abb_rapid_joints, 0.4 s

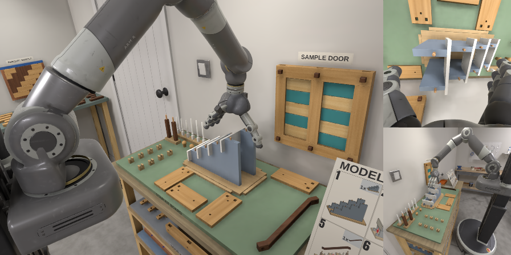R joints 4 43 22 93 -26 53 -94, 638 147 209, -1 11 -99, -19 98 11, 152, tips 0 -113 161, 30 114 164, 0 114 164, -30 114 164. Torso joints 881. Base. Camera 93 -557 647, 43 81 -41, 86 -50 -11
MoveAbsJ [4.4,43.3,21.9,93.3,-26.3,53.2,-94.4], vmax, fine, tool0;
g_MoveTo 152.3;
Set_thumb [0.0,-113.4,161.0];
Set_index [30.3,113.8,163.8];
Set_middle [0.0,113.7,163.8];
Set_ring [-30.3,113.6,163.7];
Set_torso [880.5];
Set_base [0.0,0.0,0.0];

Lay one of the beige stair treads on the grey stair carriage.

MoveAbsJ [4.5,42.8,22.0,93.3,-26.3,53.7,-94.6], vmax, fine, tool0;
Set_thumb [0.0,-107.7,165.7];
Set_index [30.3,108.7,165.5];
Set_middle [0.0,109.2,165.7];
Set_ring [-30.3,108.7,165.7];
